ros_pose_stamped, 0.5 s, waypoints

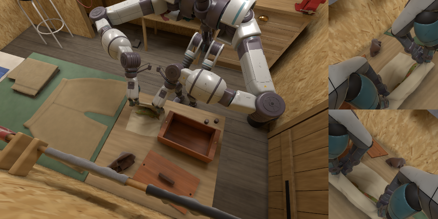R 664 -59 882, 0 0 -100, 86 51 0, 0, tips 21 49 154, 31 62 155, 6 62 154. L 613 81 880, -1 0 -100, -100 -9 1, 0, tips 21 -48 154, 31 -63 155, 6 -59 154. Camera 974 356 1690, -40 -27 -88, -59 81 2
right_pose: {position: {x: 0.6639, y: -0.0591, z: 0.8818}, orientation: {x: 0.493, y: 0.870, z: 0.001, w: 0.001}}
right_gripper: {position: 0.0000}
right_thumb: {thumb_x: 0.0207, thumb_y: 0.0488, thumb_z: 0.1537}
right_index: {index_x: 0.0307, index_y: 0.0623, index_z: 0.1548}
right_middle: {middle_x: 0.0059, middle_y: 0.0617, middle_z: 0.1539}
left_pose: {position: {x: 0.6129, y: 0.0809, z: 0.8801}, orientation: {x: 0.739, y: -0.674, z: -0.006, w: 0.003}}
left_gripper: {position: 0.0000}
left_thumb: {thumb_x: 0.0208, thumb_y: -0.0477, thumb_z: 0.1535}
left_index: {index_x: 0.0314, index_y: -0.0630, index_z: 0.1551}
left_middle: {middle_x: 0.0055, middle_y: -0.0593, middle_z: 0.1538}

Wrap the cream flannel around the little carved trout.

right_pose: {position: {x: 0.6930, y: -0.0474, z: 0.8643}, orientation: {x: 0.493, y: 0.870, z: 0.002, w: 0.001}}
right_thumb: {thumb_x: 0.0245, thumb_y: 0.0803, thumb_z: 0.1400}
right_index: {index_x: 0.0288, index_y: 0.0414, index_z: 0.1451}
right_middle: {middle_x: 0.0067, middle_y: 0.0535, middle_z: 0.1492}
left_pose: {position: {x: 0.6394, y: 0.0909, z: 0.8609}, orientation: {x: 0.739, y: -0.674, z: -0.004, w: 0.003}}
left_thumb: {thumb_x: 0.0253, thumb_y: -0.0780, thumb_z: 0.1408}
left_index: {index_x: 0.0282, index_y: -0.0425, index_z: 0.1459}
left_middle: {middle_x: 0.0067, middle_y: -0.0509, middle_z: 0.1494}
